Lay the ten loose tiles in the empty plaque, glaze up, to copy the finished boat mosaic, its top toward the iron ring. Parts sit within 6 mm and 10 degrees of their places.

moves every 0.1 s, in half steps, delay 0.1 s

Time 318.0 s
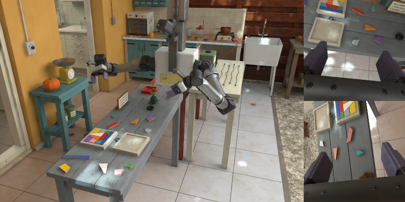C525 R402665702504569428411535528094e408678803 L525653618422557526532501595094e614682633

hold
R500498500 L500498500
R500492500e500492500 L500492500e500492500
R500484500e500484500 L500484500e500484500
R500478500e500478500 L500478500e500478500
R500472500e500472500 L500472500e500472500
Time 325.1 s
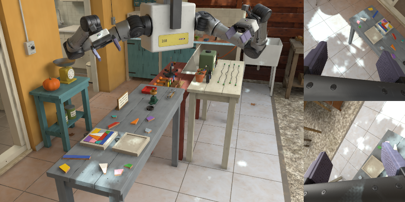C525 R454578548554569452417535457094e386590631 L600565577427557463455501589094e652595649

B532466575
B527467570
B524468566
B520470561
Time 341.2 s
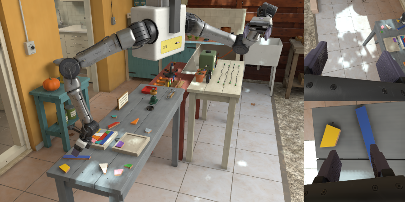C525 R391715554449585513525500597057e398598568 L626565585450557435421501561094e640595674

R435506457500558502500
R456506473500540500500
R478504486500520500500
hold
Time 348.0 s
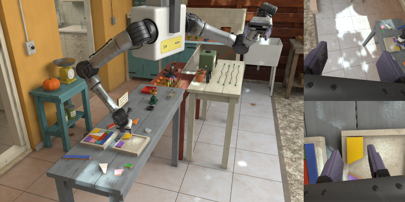C525 R458716610508585552599500484052e406615611 L626565585450557435421501561094e640595674

R485500389500418500500
R483500387500420500500
R484500383498420500500
R486500383498420500500
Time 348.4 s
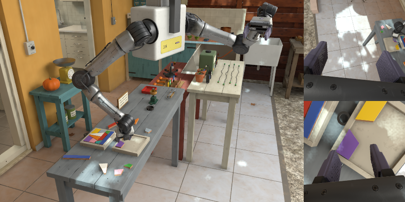C525 R454715585478586547590500543057e408620583 L626565585450557435421501561094e640595674

R488500384500420500500
R488500382500420500500
R489502380498420500500
R491504380498420498500
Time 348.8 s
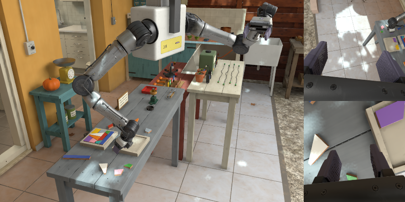C525 R451715560456586525549500587057e414619561 L626565585450557435421501561094e640595674

R494506387500422498500
R496506407500438500500
R498506436500458500500
R499504471500478500500
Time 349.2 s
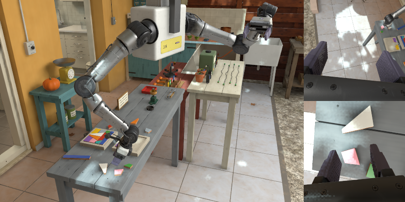C525 R449716536450586498496500600057e419616547 L626565585450557435421501561094e640595674

R500500492
hold
hold
R502524500
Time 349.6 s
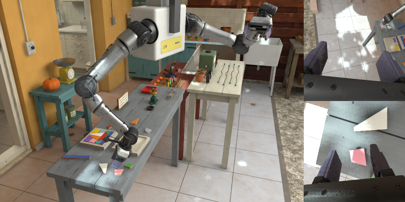C525 R449717532450586493486500599057e420615546 L626565585450557435421501561094e640595674

R504544503
R505550505500502498500
R502542500500502498460
R500530500500500500460
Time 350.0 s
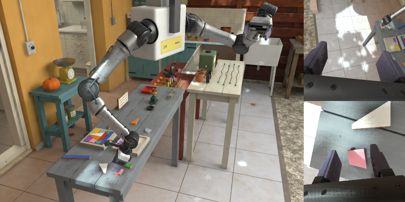C525 R450724532450587494487500599057e423621549 L626565585450557435421501561094e640595674

R502518500498500500460
R500508500500500500460
R498502500500500500460
R500500500500500500462
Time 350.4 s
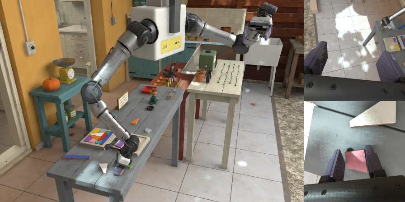C525 R450729532451587494487500599038e425624550 L626565585450557435421501561094e640595674

hold
hold
hold
hold
R500472500
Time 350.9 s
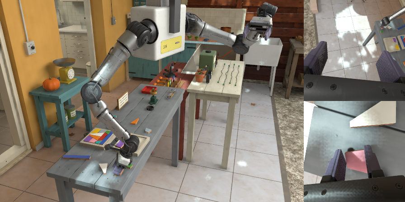C525 R450729532450587494487500599037e425624550 L626565585450557435421501561094e640595674

R502446502500498500500
R499442514500488500500
R503456537500476500500
R507470577500456500500
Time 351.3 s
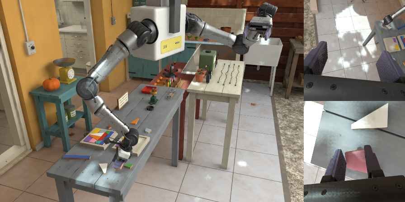C525 R450719534451587490481500598037e421618547 L626565585450557435421501561094e640595674

R512484604500436500500
R515494619500426500500
R517498622500426500500
R517500622500426500500
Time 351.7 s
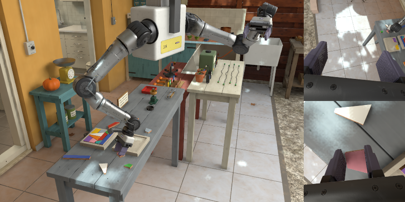C525 R453716557461587469438500578037e417617552 L626565585450557435421501561094e640595674

R518500616500430500500
R517500593500444500500
R512500563500462500500
R504500529500480500500
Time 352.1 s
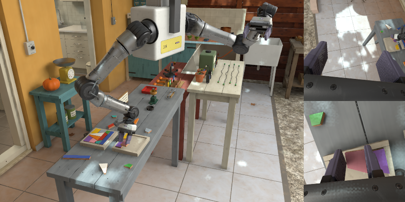C525 R457715579479587455409500542037e416622562 L626565585450557435421501561094e640595674

hold
hold
hold
hold
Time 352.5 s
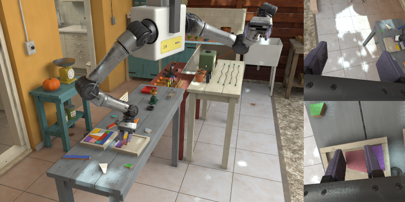C525 R457715582482587454407500537037e417623563 L626565585450557435421501561094e640595674

R506518501504500509500
R510532502507500518500
R510532502505500515500
R504526501504500509500
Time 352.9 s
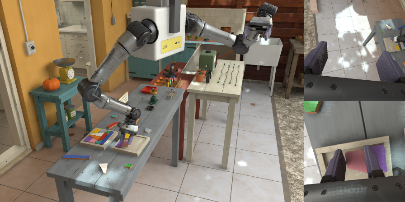C525 R459720582475586456407492537037e419627565 L626565585450557435421501561094e640595674

R498518500
R500512500
R498506500
R494504497500500500510
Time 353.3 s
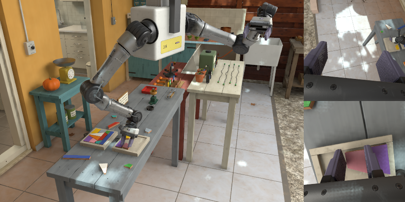C525 R459724582473586458408489537037e421629566 L626565585450557435421501561094e640595674

R494502497500500500506
hold
hold
hold
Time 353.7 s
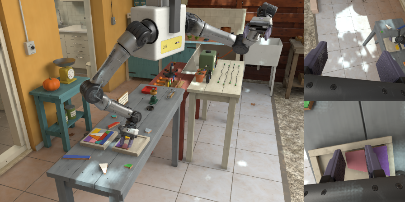C525 R458724582473586458408489537043e421629566 L626565585450557435421501561094e640595674

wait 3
R500482500
R502464502500502500513
R504462513498512500500
R512472531498526498500
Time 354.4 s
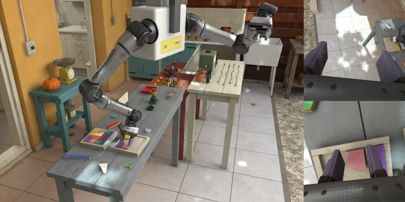C525 R458720582473586458408489537043e420627565 L626565585450557435421501561094e640595674

R525482558498550498500
R535490580496572497500
R541496594496582497500
R540498596496582497500
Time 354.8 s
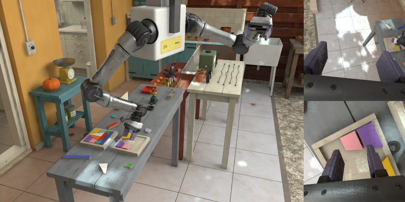C525 R463716593461586468426491567049e420631575 L626565585450557435421501561094e640595674

R541500594494582497500
R542500596494582497500
R546500599496582499500
R548502597496582501500
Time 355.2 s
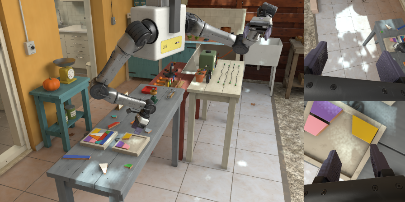C525 R472715614451587494480496598056e425637599 L626565585450557435421501561094e640595674

R551504595494582501500
R551506593496580501500
R540506575498562502500
R527506548498542502500
